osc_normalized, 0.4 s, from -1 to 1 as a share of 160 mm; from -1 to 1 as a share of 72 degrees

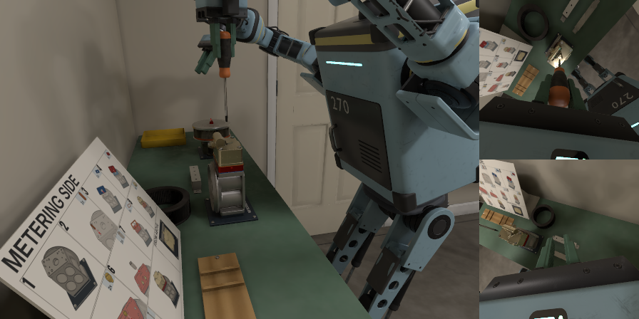R 466 -281 1212, 54 35 -77, 54 -84 0, 20. L 435 -19 1266, 0 -1 -100, -91 -42 0, 29. Base. Camera 556 735 1276, -19 -92 -35, -98 21 -3

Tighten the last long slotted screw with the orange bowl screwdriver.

[0.000, 0.000, 0.000, 0.000, 0.000, 0.000, 0.64, 0.078, -0.151, 0.012, -0.004, 0.005, 0.584, 0.80, 0.000, 0.000, 0.000]
